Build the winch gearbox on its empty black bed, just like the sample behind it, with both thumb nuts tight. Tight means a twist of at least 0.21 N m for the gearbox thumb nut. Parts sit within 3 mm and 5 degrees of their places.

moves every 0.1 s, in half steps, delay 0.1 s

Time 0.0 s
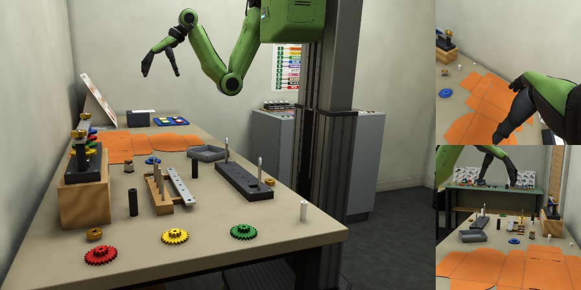C514 R447509553500600500403500478096t515488623i521606624m504606625r487607622e511519572

hold
Rm500498500
Ri498500500m500481499r500489501
Ri496500500m500456485r500458494
Ri495500500m502445462r502437467
Rm502460457r503450448
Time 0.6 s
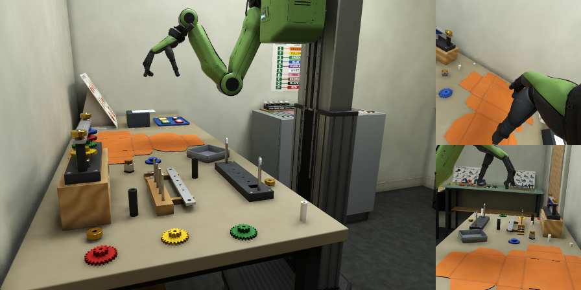C514 R447509553500600500403500478085t515488623i518605624m504571617r487576620e511519572

Ri498500500m502483470r502479458
Rr501497480
Rm500499494r500499493
Rm500500495r500500495
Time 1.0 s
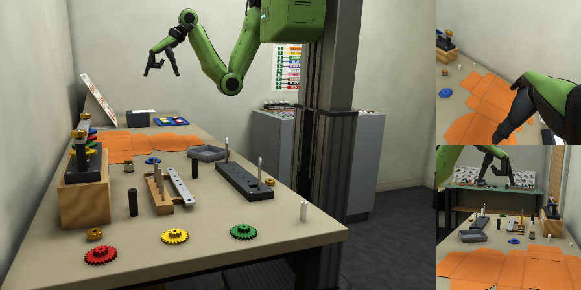C514 R447509553500600500403500478071t515488623i515605624m506543579r490540570e511519572

hold
R496506506499506498500
R490514514498512494500
R485524524499522490500
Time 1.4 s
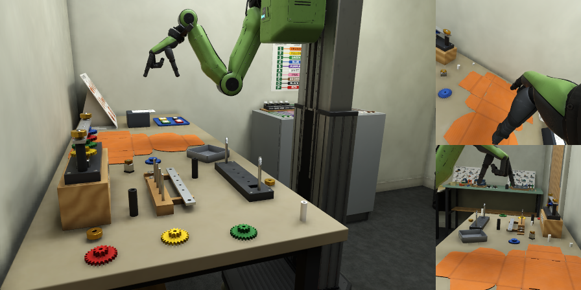C514 R446510554501600500402501480072t515488623i515606624m506543574r490540566e511519573

R479530537498530488500
R473538550497538486500
R469544562499548484500
R467548575499556485500
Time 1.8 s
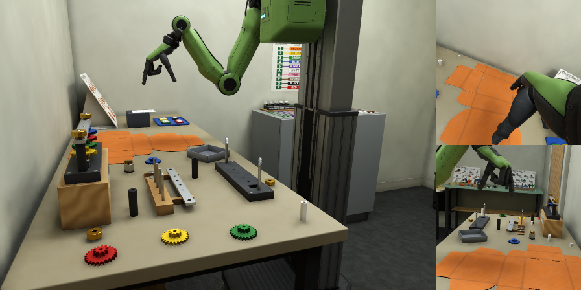C514 R442517562510599497401510504072t515488623i515606624m506543574r490540566e509518580

R466548590500562487500
R465550607502568489500
R468546619504572492500
R471540629506576498500
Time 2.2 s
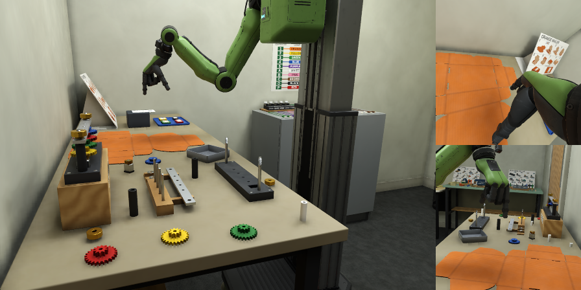C514 R435527582517598491415520548072t515488623i515606624m506543574r490540566e506516594

R475532636509576501500
R483524639510574505500
R489516639512570509500
R496510635515566512500
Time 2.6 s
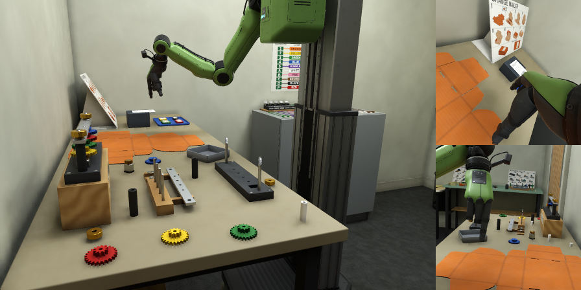C514 R430534609510599488452515587072t515488623i515606624m506543574r490540566e504510610

R501502625515560512500
R504496609513552512500
R506492589512540511500
R507494569509530507500
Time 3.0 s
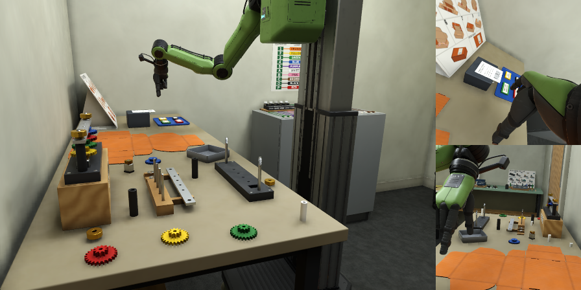C514 R429535634499600496491504599072t515488623i515606624m506543574r490540566e504503621

R507496544506520506500
R505496521503510503500
hold
hold
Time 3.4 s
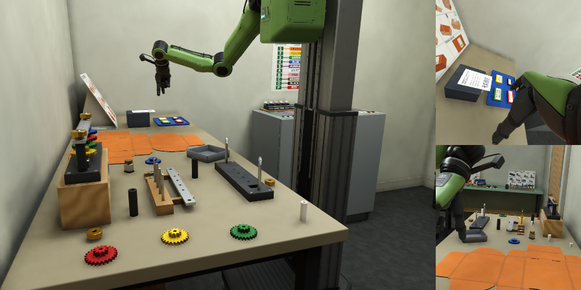C514 R430534643495600500503500600072t515488623i515606624m506543574r490540566e504500625

hold
hold
B499500501
B493500507
B481500519
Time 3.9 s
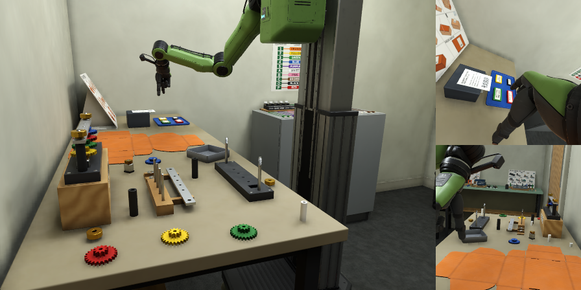C514 R430534642495600500503500600072t515488623i515606624m506543574r490540566e505500626

B467499533
B455498545
R506494498 B446497553
B440497558
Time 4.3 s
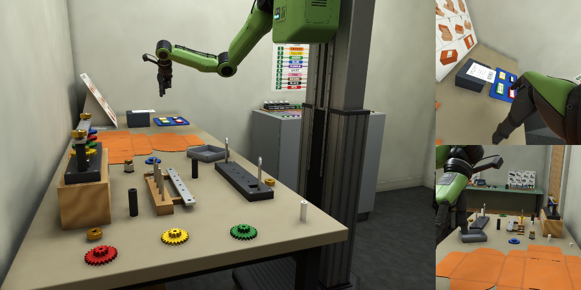C514 R435534631495600500492500600072t515488623i515606624m506543574r490540566e510500623

B436497562
B436496562
B441497558
B449498549
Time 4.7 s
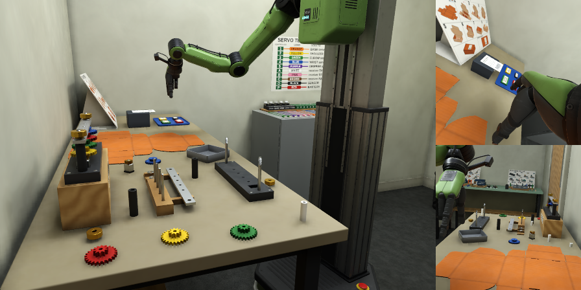C514 R446533613495600498474500597072t515488623i515606624m506543574r490540566e521500618

B459498539
B471499529
R496504499 B485499515
B497500507
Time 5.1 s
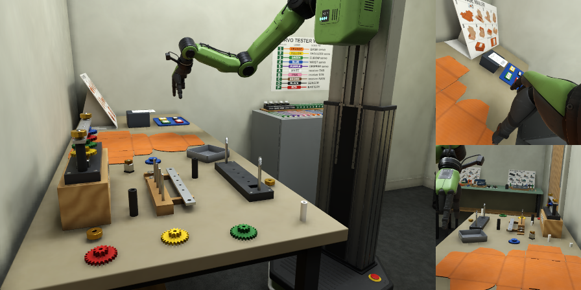C514 R455533604495600498464500593072t515488623i515606624m506543574r490540566e529500617

B504500513
R497502497500500500500 B508500527
B511500542
B514500554
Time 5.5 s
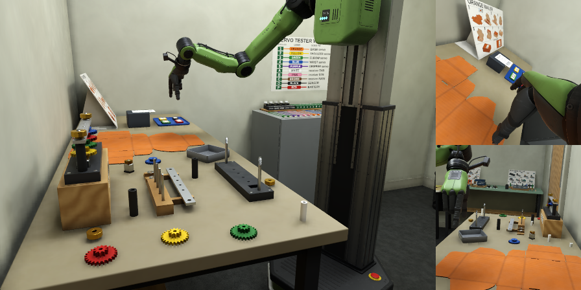C514 R451534594495600498460500591072t515488623i515606624m506543574r490540566e527500613

R501500496 B516501564
B518501571
B520501575
B521501577
